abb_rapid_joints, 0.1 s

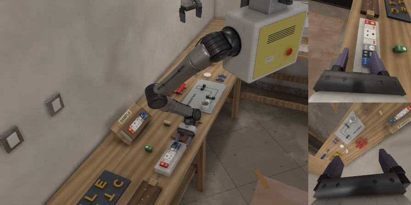R joints 105 8 -85 94 106 -96 88, 443 67 629, 0 0 -100, 0 100 0, 94. L joints 35 39 -113 93 54 -102 25, 145 346 73, -44 74 -51, 85 52 1, 56. Torso joints 600. Base. Camera -789 943 1208, 72 -35 -60, -49 -86 -9
T_ROB_R: MoveAbsJ [105.5,7.7,-84.9,94.0,105.9,-95.9,87.8], vmax, fine, tool0;
T_ROB_R: g_MoveTo 94.0;
T_ROB_L: MoveAbsJ [35.5,38.7,-112.9,93.0,54.0,-102.2,24.6], vmax, fine, tool0;
T_ROB_L: g_MoveTo 55.5;
Set_torso [599.8];
Set_base [0.0,0.0,0.0];

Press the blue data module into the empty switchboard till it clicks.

T_ROB_R: MoveAbsJ [105.4,7.8,-85.0,94.1,105.8,-95.8,87.8], vmax, fine, tool0;
T_ROB_L: MoveAbsJ [38.7,42.0,-112.9,100.5,52.2,-98.6,24.6], vmax, fine, tool0;
T_ROB_L: g_MoveTo 92.3;
Set_torso [601.0];
